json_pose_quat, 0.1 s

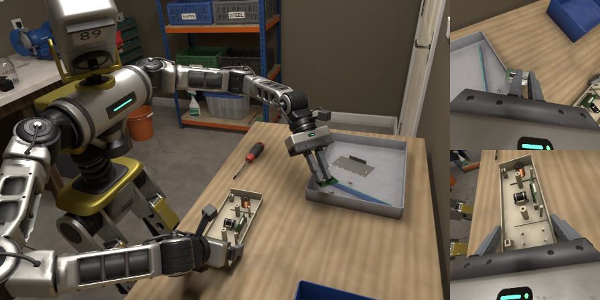R 424 -142 19, -1 77 -64, 100 1 0, 99. L 626 79 102, 48 -52 -71, -72 -69 1, 13. Base. Camera 719 -639 622, -38 77 -51, 91 39 -10
{"right": {"position": [0.424, -0.142, 0.019], "rotation": [0.306, -0.635, -0.643, -0.298], "gripper": 0.099}, "left": {"position": [0.626, 0.079, 0.102], "rotation": [0.155, 0.850, -0.363, 0.350], "gripper": 0.013}, "base": [0.000, 0.000, 0.000]}

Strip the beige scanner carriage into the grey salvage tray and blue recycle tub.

{"right": {"position": [0.423, -0.142, 0.010], "rotation": [0.301, -0.637, -0.645, -0.296], "gripper": 0.089}, "left": {"position": [0.669, 0.118, 0.101], "rotation": [0.121, 0.875, -0.297, 0.362], "gripper": 0.000}}
